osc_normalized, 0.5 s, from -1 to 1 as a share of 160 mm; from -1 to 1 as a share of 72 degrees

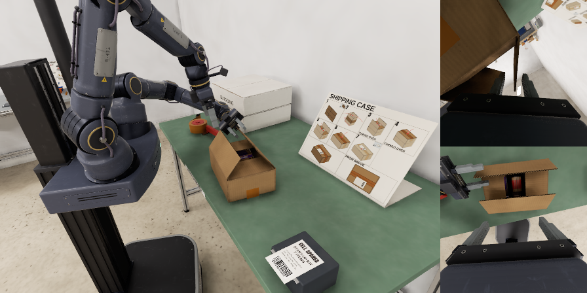R 389 -2 282, 17 3 -99, 16 -99 0, 110. L 507 109 161, 24 -96 -10, 76 12 64, 37. Base. Camera 356 -847 621, 6 88 -48, 99 -11 -9

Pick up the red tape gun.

[0.001, 0.002, 0.023, 0.000, 0.000, 0.000, -1.00, -0.125, 0.016, 0.404, 0.000, 0.000, 0.000, 0.33, 0.000, 0.000, 0.000]
